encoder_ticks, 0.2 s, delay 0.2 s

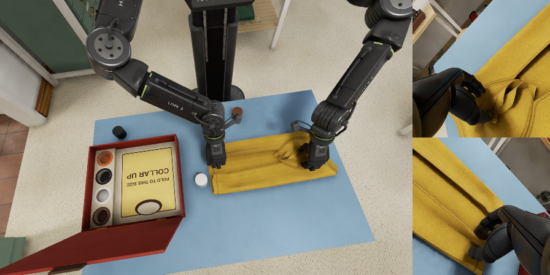R joints 79 23 -114 88 55 -56 81, 523 -63 828, -26 0 -96, 96 2 -26, 33, tips 13 17 104, 18 62 106, 3 62 105, -11 62 102, -23 64 91. L joints 81 39 -113 81 66 -47 58, 571 219 837, -27 0 -96, -96 -2 27, 33, tips 13 -16 105, 18 -62 105, 3 -62 105, -10 -62 102, -23 -63 92. Torso joints 771. Base. Camera 761 -108 1529, -40 1 -91, 12 99 -4
2952,2312,754,3049,2679,1412,2970,33,13,17,104,18,62,106,3,62,105,-11,62,102,-23,64,91,2971,2495,760,2972,2795,1512,2705,33,13,-16,105,18,-62,105,3,-62,105,-10,-62,102,-23,-63,92,771,0,0,2048

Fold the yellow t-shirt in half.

2946,2315,748,3075,2596,1404,3032,33,13,17,104,18,62,105,3,63,105,-10,61,102,-23,64,91,2962,2514,760,3008,2697,1537,2782,33,13,-17,105,17,-63,105,3,-63,105,-10,-62,102,-23,-63,91,771,0,0,2048
